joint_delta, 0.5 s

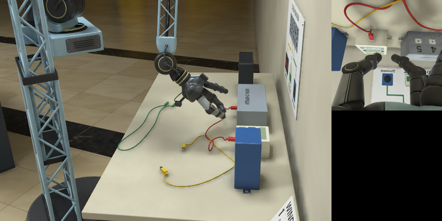R joints 40 55 -18 125 -29 -52 -71, 500 -512 914, 62 -40 -68, 54 84 0, 23, tips 0 -25 176, 30 125 157, 0 22 178, -30 125 157. Torso joints 652. Base. Camera -224 -1783 1579, 33 85 -41, 92 -39 -5

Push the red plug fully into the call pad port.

R561559497440452482507501t500500500i500500500m500501500r500500500 T501 B500500500
